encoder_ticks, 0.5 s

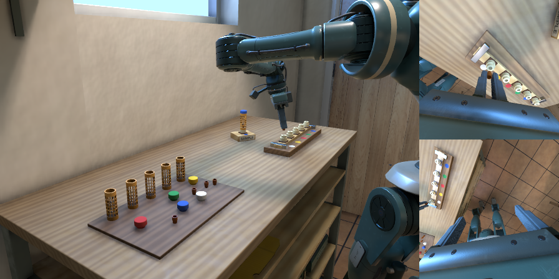R joints 115 35 -86 103 -65 103 -108, 399 -121 376, 0 0 -100, 0 -100 0, 110. L joints 75 66 -88 106 -87 73 -62, 417 275 101, -4 -24 -97, 98 -17 0, 12. Torso joints 479. Base. Camera -690 648 392, 95 -9 -29, -10 -100 0
3361,2446,1070,3217,1308,3218,814,110,2901,2797,1043,3257,1058,2881,1346,12,479,0,0,2048

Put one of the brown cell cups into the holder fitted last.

3361,2446,1070,3217,1308,3218,814,110,2880,2784,1045,3244,1045,2866,1340,10,479,0,0,2048
